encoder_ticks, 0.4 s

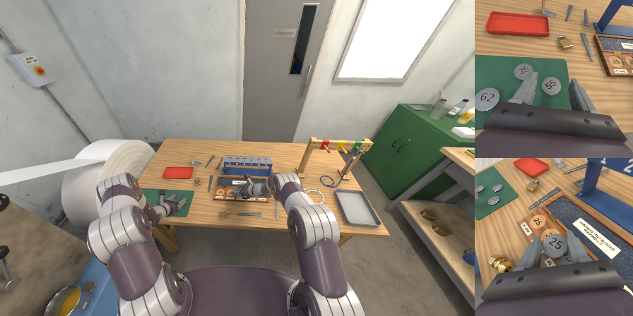R joints -8 60 37 57 109 41 30, 591 28 913, 42 69 -59, 85 -52 0, 49. L joints 37 50 39 87 131 51 3, 505 357 917, 79 -14 -60, -19 -98 -1, 62. Torso joints 825. Base. Camera 26 4 1706, 73 3 -68, 4 -100 0
1954,2729,2471,2698,3287,2514,2391,49,2467,2615,2492,3041,3534,2629,2082,62,825,0,0,2048

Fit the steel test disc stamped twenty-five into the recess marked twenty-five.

1896,2836,2364,2627,3145,2531,2505,39,2473,2603,2494,3053,3523,2630,2082,62,825,0,0,2048
